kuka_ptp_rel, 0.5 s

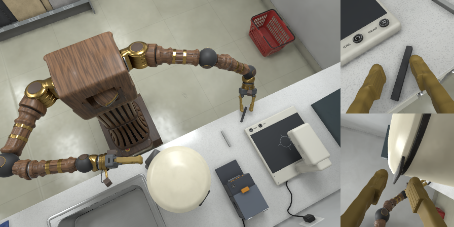R joints 102 40 83 112 145 -5 44, 502 45 1266, 37 93 0, 0 0 -100, 28. L joints 106 58 -24 46 73 -70 58, 453 693 961, 74 -30 -60, -37 -93 0, 36. Torso joints 460. Camera 641 109 2177, -27 14 -95, 43 90 1

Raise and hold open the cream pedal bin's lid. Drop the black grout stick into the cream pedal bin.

R: PTP_REL {A1 0.15, A2 -3.14, A3 -0.41, A4 -2.51, A5 -0.01, A6 -0.75, A7 0.43}
L: PTP_REL {A1 -6.10, A2 -0.40, A3 4.72, A4 -2.72, A5 1.52, A6 1.11, A7 -0.15}
